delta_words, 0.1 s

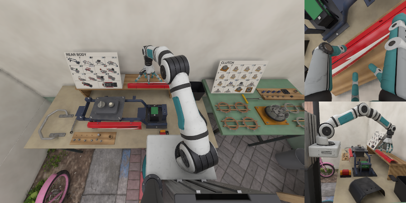R -29 666 667, 0 99 -12, 0 12 99, 79, tips 0 -48 146, 112 -37 130, 28 38 147, -28 39 147, -110 -36 132. Base. Head 0 57. Camera 906, 0 84 54, 100 0 0

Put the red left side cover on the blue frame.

R right 1 down 3 near 1 close 1t500501500i500500500m500500500r500500500l496499496 B500500500
